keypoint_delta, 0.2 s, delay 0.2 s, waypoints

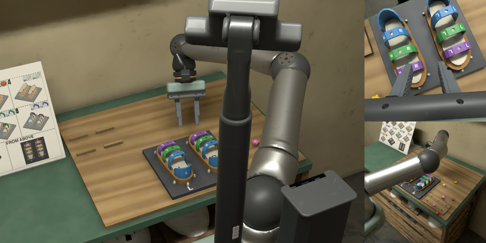R 12 1026 1348, 7 86 -50, -99 0 -13, 40. Base. Camera 1141, 0 61 80, 100 1 0

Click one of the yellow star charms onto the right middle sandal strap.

R603484504467532567481532617 B500500500
